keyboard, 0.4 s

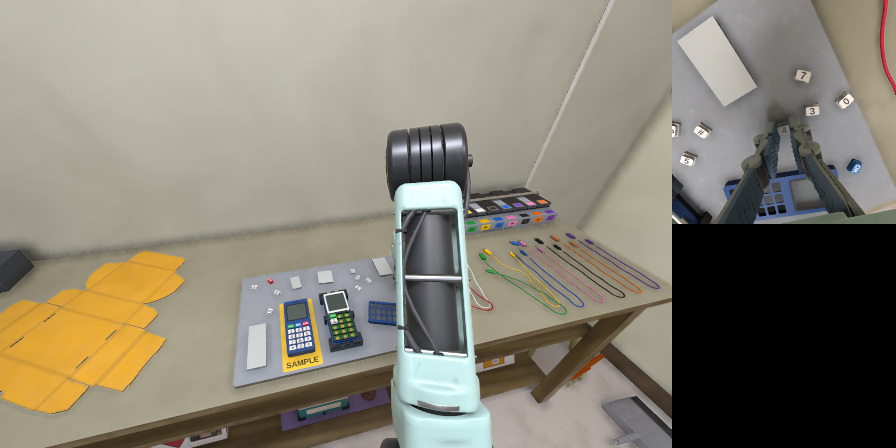R 208 623 570, 0 100 0, 100 0 -4, 15. Base. Camera 660, 0 57 82, 100 0 0

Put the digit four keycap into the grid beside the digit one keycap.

> a16 r18 s12 q1 x4
